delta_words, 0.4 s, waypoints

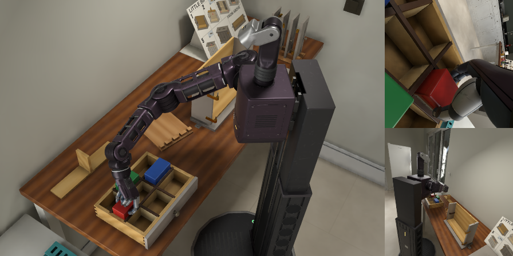R -208 1308 882, -35 90 -26, 79 14 -60, 49, tips 13 8 105, 20 70 106, 6 70 105, -9 36 47, -18 35 43. Base. Camera 1396, 1 72 69, 100 -2 0

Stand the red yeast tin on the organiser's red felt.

R down 3 tipaway 0 close 2t500499500i500500500m500500500r500500500l500500500 B500500500
